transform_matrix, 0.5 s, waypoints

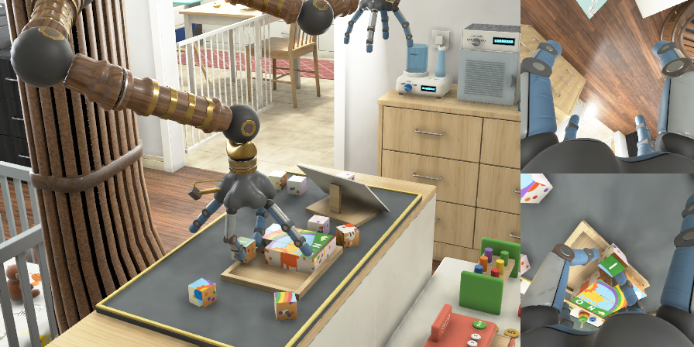R 576 -370 61, 2 0 -100, 11 99 0, 47, tips 0 -34 179, 144 0 159, 0 33 179, -145 0 159. L 574 755 289, 0 0 -100, 0 -100 0, 195, tips 0 110 179, 110 0 179, 0 -110 179, -110 0 179. Base. Camera 1180 -1656 801, -38 85 -37, 92 39 -4
right matrix: -0.994 0.105 0.018 0.576 0.105 0.994 -0.003 -0.370 -0.018 -0.001 -1.000 0.061; gripper: 0.047; thumb: 0.000 -0.034 0.179; index: 0.144 0.000 0.159; middle: 0.000 0.033 0.179; ring: -0.145 0.000 0.159
left matrix: 1.000 0.000 -0.002 0.574 0.000 -1.000 0.001 0.755 -0.002 -0.001 -1.000 0.289; gripper: 0.195; thumb: 0.000 0.110 0.179; index: 0.110 0.000 0.179; middle: 0.000 -0.110 0.179; ring: -0.110 0.000 0.179
base: 0.000 0.000 0.000

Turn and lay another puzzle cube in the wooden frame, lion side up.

right matrix: -0.994 0.105 0.004 0.563 0.105 0.994 -0.004 -0.368 -0.005 -0.003 -1.000 0.070; gripper: 0.032; thumb: 0.000 -0.027 0.179; index: 0.146 0.000 0.158; middle: 0.000 0.027 0.179; ring: -0.145 0.000 0.157
left matrix: 1.000 0.000 -0.003 0.574 0.000 -1.000 0.001 0.755 -0.003 -0.001 -1.000 0.289
